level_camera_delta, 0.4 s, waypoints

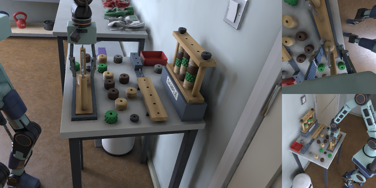R -170 462 791, 0 100 0, -98 0 -21, 54. Camera 541, 6 57 82, 99 -11 0

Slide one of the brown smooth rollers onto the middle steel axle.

R508395502501500501500
